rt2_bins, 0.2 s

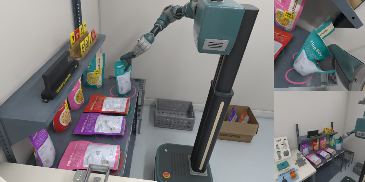R 476 -234 173, 4 -2 -100, 95 -30 5, 5, tips 17 44 123, 21 64 128, 4 64 127, -12 66 122, -27 83 110. Base. Camera 310 1050 850, 5 -83 -55, -99 -10 5

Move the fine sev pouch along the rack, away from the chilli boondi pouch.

0 128 128 136 131 133 130 255 128 128 128 128 128 128 128 128 128 128 128 128 128 128 128 128 128 128
